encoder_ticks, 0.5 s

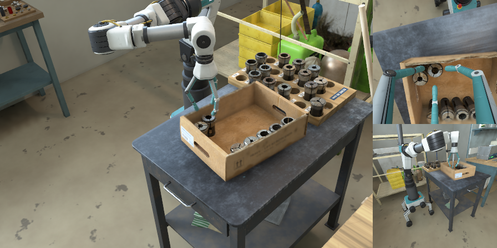R joints 142 77 -122 125 103 -94 0, 481 -389 910, -1 1 -100, 69 72 0, 63, tips 0 -38 200, 33 19 199, -33 19 199. Torso joints 225. Base. Camera 1325 -1201 1771, -60 50 -62, 68 73 -8
3669,2926,663,3471,3225,984,2045,63,0,-38,200,33,19,199,-33,19,199,225,0,0,2048

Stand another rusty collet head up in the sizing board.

3646,2933,654,3488,3193,1007,2053,64,0,-38,199,32,19,199,-33,19,199,225,0,0,2048
